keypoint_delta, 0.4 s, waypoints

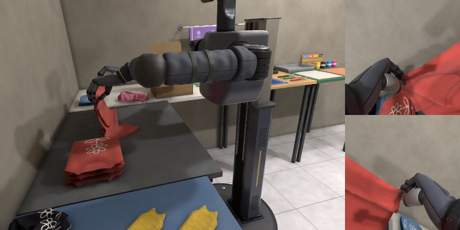R -416 272 1217, -72 67 -19, -64 -75 -17, 0, tips 19 49 121, 20 62 127, 4 51 123, -13 50 122, -28 52 109. L -325 267 852, -45 88 -13, 85 47 23, 0, tips 15 -44 122, 17 -59 125, 3 -57 125, -13 -52 121, -28 -54 109. Base. Camera 457, -2 38 93, 100 5 0

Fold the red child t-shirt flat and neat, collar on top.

R508503502502501501502501501t502528481i499471487m501493497r500501500l500500500 L511504503498498499498498499t506468481i502523490m502511494r500500500l500500500 B500500500
